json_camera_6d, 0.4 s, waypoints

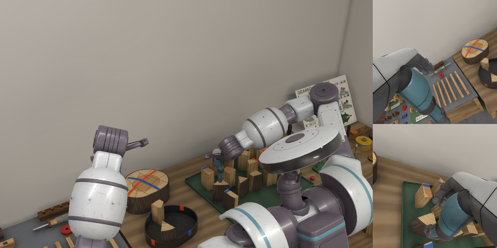R 149 226 1947, 0 85 53, -10 -53 84, 58, tips 22 18 153, 30 97 154, 6 97 154. L -244 182 1352, 1 86 52, 52 44 -73, 119, tips 21 14 152, 30 -130 154, 6 -130 154. Base. Camera 1368, -1 -86 -52
{"right": {"position": [0.149, 0.226, 1.947], "rotation": [-0.995, 0.053, -0.086, -0.101, -0.532, 0.841], "gripper": 0.058, "thumb": [0.022, 0.018, 0.153], "index": [0.030, 0.097, 0.154], "middle": [0.006, 0.097, 0.154]}, "left": {"position": [-0.244, 0.182, 1.352], "rotation": [0.855, -0.275, 0.441, 0.519, 0.437, -0.735], "gripper": 0.119, "thumb": [0.021, 0.014, 0.152], "index": [0.030, -0.130, 0.154], "middle": [0.006, -0.130, 0.154]}, "base": [0.000, 0.000, 0.000]}

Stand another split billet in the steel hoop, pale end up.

{"right": {"position": [0.157, 0.227, 1.953], "rotation": [-0.999, 0.032, -0.018, -0.032, -0.536, 0.843], "gripper": 0.058, "thumb": [0.022, 0.018, 0.153], "index": [0.030, 0.097, 0.154], "middle": [0.006, 0.097, 0.154]}, "left": {"position": [-0.244, 0.182, 1.352], "rotation": [0.854, -0.277, 0.440, 0.520, 0.436, -0.734], "gripper": 0.119, "thumb": [0.021, 0.014, 0.152], "index": [0.030, -0.130, 0.154], "middle": [0.006, -0.130, 0.154]}, "base": [0.000, 0.000, 0.000]}
